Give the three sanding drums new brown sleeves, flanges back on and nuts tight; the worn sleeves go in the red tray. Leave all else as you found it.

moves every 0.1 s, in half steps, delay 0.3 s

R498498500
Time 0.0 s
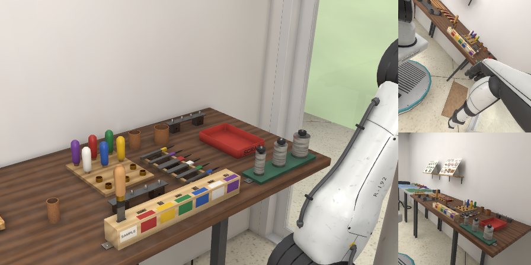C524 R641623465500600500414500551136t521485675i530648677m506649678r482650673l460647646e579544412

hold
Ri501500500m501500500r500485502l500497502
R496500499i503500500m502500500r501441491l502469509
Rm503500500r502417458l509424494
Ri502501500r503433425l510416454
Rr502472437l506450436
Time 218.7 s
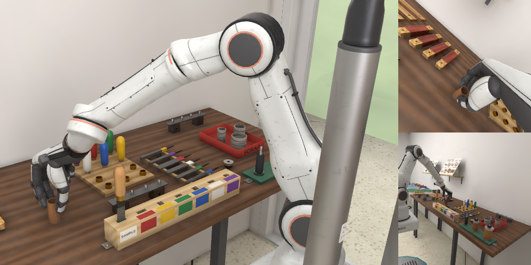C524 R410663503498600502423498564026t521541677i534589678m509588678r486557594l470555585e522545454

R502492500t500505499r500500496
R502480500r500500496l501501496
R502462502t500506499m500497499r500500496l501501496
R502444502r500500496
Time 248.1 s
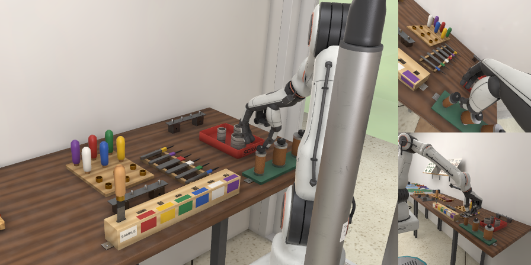C524 R549649573496600504423494564040t512537676i533598678m509598678r486557594l470556584e562540464

R461500523t505506500
R477500534t502510499
R499498541t498512499
R522498535t494510499
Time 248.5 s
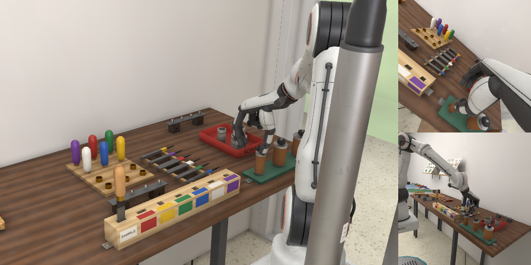C524 R542649571496600504423494564054t524523678i533598678m509598678r486557594l470556584e561539461

R540500520t491504499
R546500497t491498500
R541502475t493493501
R524502460t497489502
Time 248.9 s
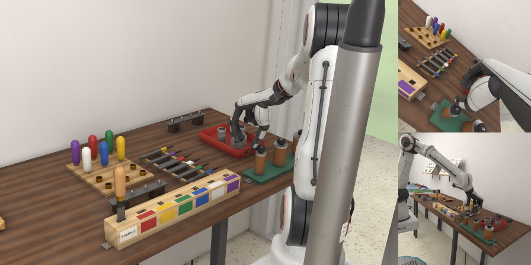C524 R542649578496600503424495564035t527542676i533598678m509598678r486557594l470556584e561541467

R504502453t501487502
R480502463t506489502
R462502480t509495501
R454500505t509500501
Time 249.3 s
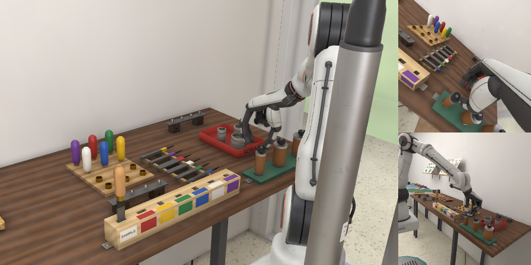C524 R549649573496600504423494564039t512538676i533598678m509598678r486557594l470556584e562540465

R456500527t507506500
R470498541t503511499
R491500546t498513498
R524498537t495509499
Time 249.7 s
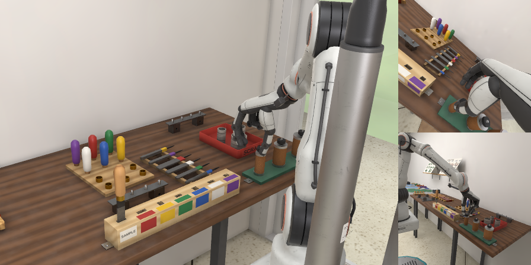C524 R542649571496600504423494564055t524522678i533598678m509598678r486557594l470556584e561539461

R546500521t495504499
R549498490t496499500
R537500464
R518498450t500496501
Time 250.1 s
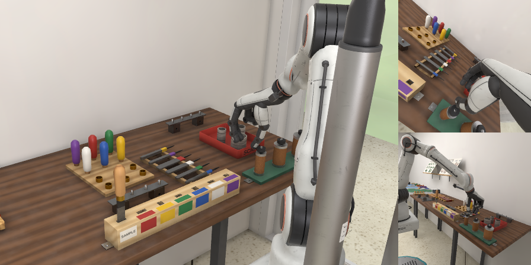C524 R543649580496600503423495564040t524537676i533598678m509598678r486557594l470556584e561541468

R502500451t504493502
R478500463t507494502
R461500482t509499501
R454500503t506503500
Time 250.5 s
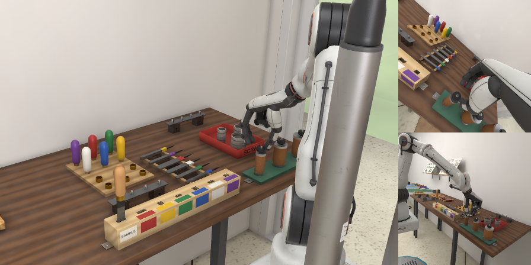C524 R550649573495600505423494564041t514536676i533598678m509598678r486557594l470556584e562540465

R454498518t504508499
R466498502t500510498
R482498477t498508498
R516498461t497503499
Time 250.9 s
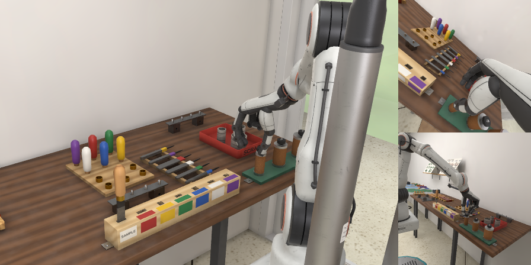C524 R542650571496600503423494564050t526527678i533598678m509598678r486557594l470556584e561539461

R547498466t497499500
R563500492
R559504517
R537504518
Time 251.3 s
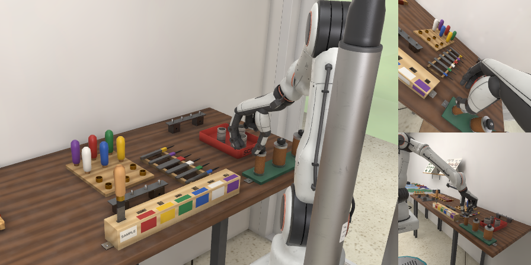C524 R542649566496600504423494564040t523537676i533599678m509598678r486557594l470556584e560539458

hold
R500498500
hold
hold
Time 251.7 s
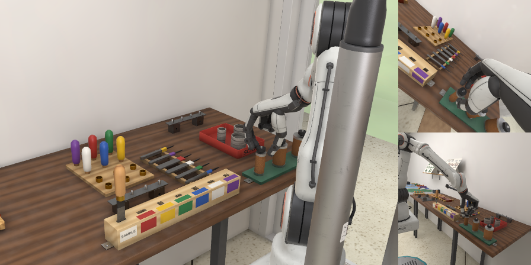C524 R552650568495600504423494564042t522535676i533599678m509598678r486557594l470556584e562539460

hold
Rt500503500i500496500m500496500
hold
Rt500503500i500496500m500496500
Rt500503500i500496500m500496500
Ri500496500m500496500
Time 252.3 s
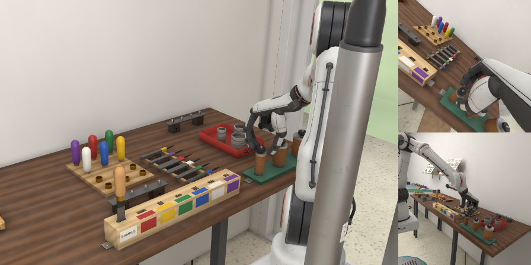C524 R552650568495600504423494564040t522536676i533598678m509597678r486557594l470556584e562539460

Rt499503500i500496500m500496500
Rt499503500i500496500m500496500
Rt500503500i500496500m500496500
Rt500503500i500501500m500495500
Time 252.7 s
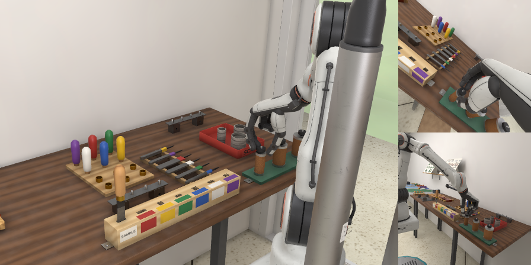C524 R552650568495600504423494564031t522540676i533592678m509591678r486557594l470556584e562539460

Rt500503501i500501500m500501500
Rt500503501
Rt500504500
Rt500506500
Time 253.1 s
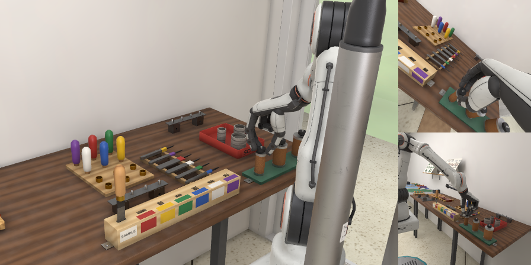C524 R552650568495600504423494564024t521543676i534589678m509587678r486557594l470556584e562539460

Rt500506500
Rt501508498i500496499m500496499r500500499
Rt502524491i498487496m500488495r500500496l500500497
Rt504538483i497480493m499481492
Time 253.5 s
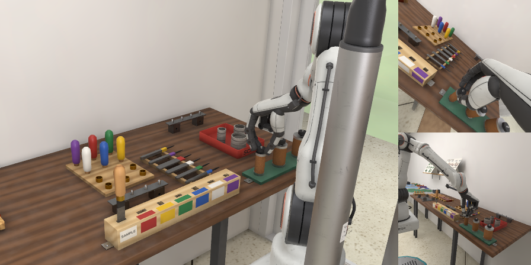C524 R552650568495600504423494564021t521547677i534590678m509589678r486557594l470556584e562539460

Rt505542480i497479492m499480490r500500496l501501496
R498498500500506500500t505542480i497478492m499480490r500500496l501501496
R498496500500518500500m499480491r500500496
R498496500500532500500r500501496l500501497
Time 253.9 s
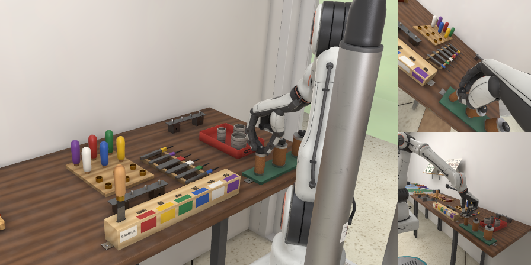C524 R552650568495600504423494564016t521550676i534588678m509587677r486557591l470556582e562539460

R498496500502546500500t506542481i495480493r500501496l500501497
R498496500502546500500
R498496500502538500500r500501496l500501497
R498496502502526500500
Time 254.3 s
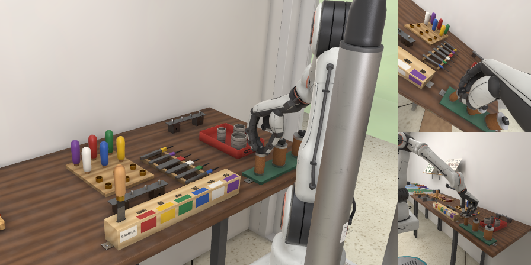C524 R552650568496600503432495573014t521551676i535586677m508586677r486557586l470557577e561539457

hold
Rt508542480r499502498l500501499
hold
hold
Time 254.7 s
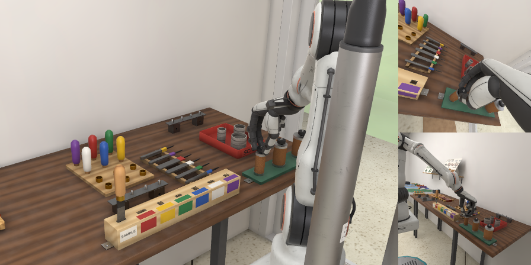C524 R552650568497600505454494589014t520551676i535586677m508586677r486559581l469559574e559537449

hold
Rt504522492i498490497m500490496
Rt499500500i500499500m500499500
R501496504500502500500t500499500i500501500m500501500
R500496502500500500500t500499500i500502500m500502500
R499496504500486500500i500502500m500502500
R495496507500472500500t500500499i500503500m500503500
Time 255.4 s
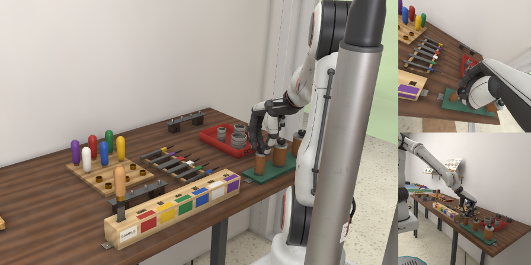C524 R551650568497600505455494589017t519548677i535587678m508587678r486560580l469560573e559537449

R493498507500464500500t501491499i499508500m500508500r500500504l501497503
R491498508500462500500t502488499i499510500m501510500r500498505l500498504
R491498508500464500500t502489499i499507500m501507500r500496506l501497507
R489500506500466500500t501495500i500502500m501502500r500498508l501499505
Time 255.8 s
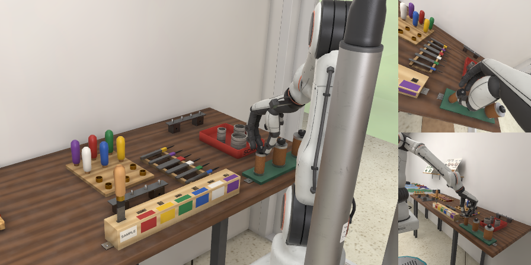C524 R551650569497600505443494582026t520543677i535590678m508590678r486560580l469560573e559538452

R478500500500478502500t500501500
R465500496r500501505l501500502
R456498505t500505500r500500503l500500502
R456498517t501510500r500500503l500500502
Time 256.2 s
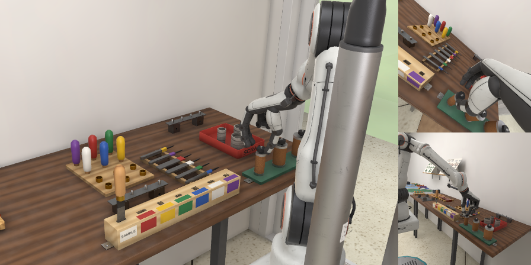C524 R548649570496600504424494565046t521531676i534598678m509599678r486557589l469556580e561539460

R466498504t500515499l500500502
R482498479t497514498
R518498461t499503499l501499501
R543498467t499498500l501499501
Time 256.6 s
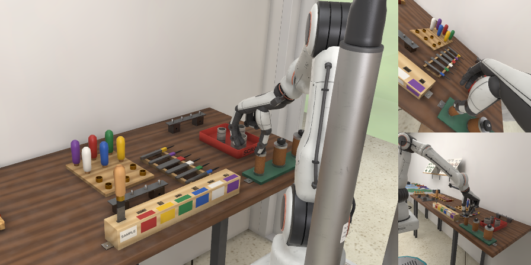C524 R540649571495600504423494564046t524531677i534598678m509598678r486557594l469556583e560540462

R534498496t499496501
R506500527
R482500537
R466500530
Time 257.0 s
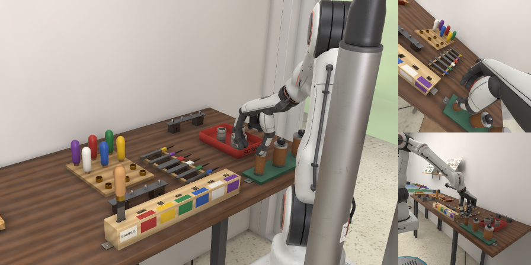C524 R544649565495600505423493564040t521537676i534598678m509598677r486557594l470555584e560538456

R468498505t497505499
R484498478t496507498
R518498461t498502499
R549498464t500499500
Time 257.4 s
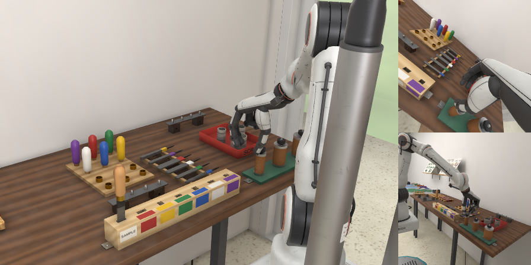C524 R540649572495600503423494564045t524532677i534598678m509598677r486557594l470555584e560540462

R562500492
R560504519
R538504520
hold
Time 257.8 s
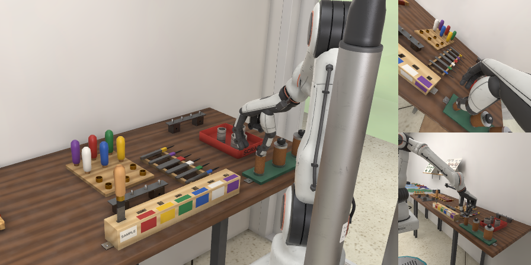C524 R545649565495600505423493564041t521535676i534598678m509598677r486557594l470555584e560538456

R502498498
hold
hold
hold
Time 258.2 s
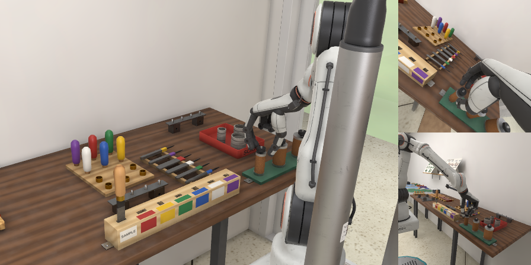C524 R552650568495600504423493564042t521535676i534598678m509598677r486557594l470555584e562539461

Rt500504500i499496500m500496500
hold
Rt500504500i500496500m500496500
Rt500504500i500496500m500496500
Ri500496500m500496500
Rt500504500i500496500m500496500
